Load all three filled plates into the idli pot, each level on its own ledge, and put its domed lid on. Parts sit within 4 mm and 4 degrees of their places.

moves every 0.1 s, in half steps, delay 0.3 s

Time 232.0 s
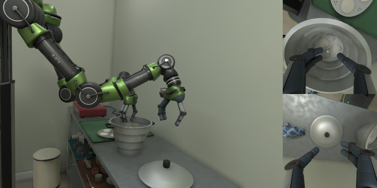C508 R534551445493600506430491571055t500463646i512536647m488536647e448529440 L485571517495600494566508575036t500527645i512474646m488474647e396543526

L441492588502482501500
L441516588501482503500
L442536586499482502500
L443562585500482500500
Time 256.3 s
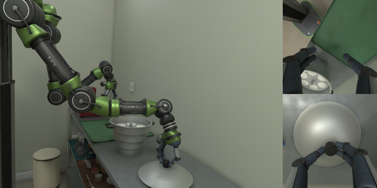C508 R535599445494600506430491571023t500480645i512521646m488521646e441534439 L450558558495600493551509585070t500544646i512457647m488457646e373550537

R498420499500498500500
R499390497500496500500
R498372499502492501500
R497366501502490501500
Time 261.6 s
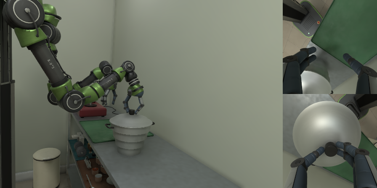C508 R491558506491600503405491528030t500477645i512524646m488524646e421540459 L450558559495600493551509585070t500544646i512457647m488457646e373550537

R503448481 L498500499
R511448459498502499500
R517456435
R526468404
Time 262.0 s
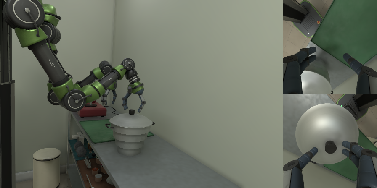C508 R492553506491600503405491530066t500458645i512541646m488541647e423539460 L450558559495600493551509585070t500544646i512457647m488457646e373550537

R533476382500504500500
R536480370
R537482373500504500500
R531484393 L498498499
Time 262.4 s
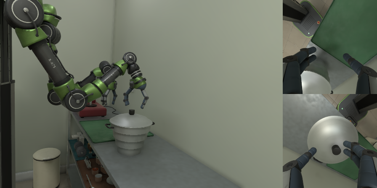C508 R495546494492600503405491531069t500456645i512542646m488543646e425539458 L450558559495600493551509585070t500544646i512457647m488457646e373550537

R521486422498502499500
R510490456
R503494481
hold
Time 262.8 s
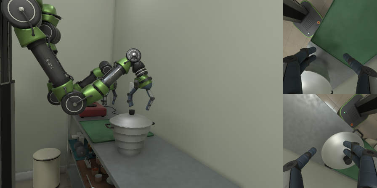C508 R501544474492600503406491533069t500456645i512542646m488543646e428540449 L450558558495600493551509585070t500544646i512457647m488457646e373550537

R498498499
hold
hold
hold
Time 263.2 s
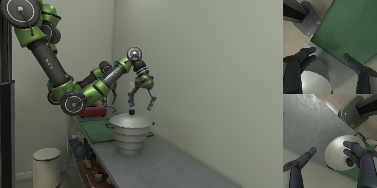C508 R502543470492600503406492533069t500456645i512542646m488543646e429540447 L450558559495600493551509585070t500544646i512457647m488457646e373550537

hold
hold
hold
hold
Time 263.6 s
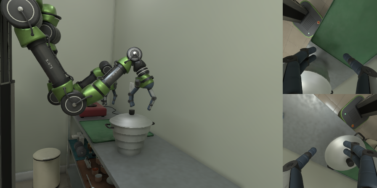C508 R502543470492600503406492533069t500456645i512542646m488543646e429540447 L450558559495600493551509585070t500544646i512457647m488457646e373550537

hold
hold
hold
hold
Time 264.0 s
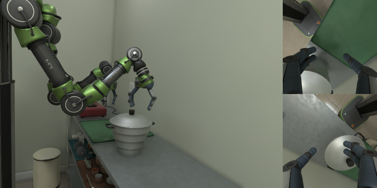C508 R502543470492600503406492533069t500456645i512542646m488543646e429540447 L450558559495600493551509585070t500544646i512457647m488457646e373550537

done
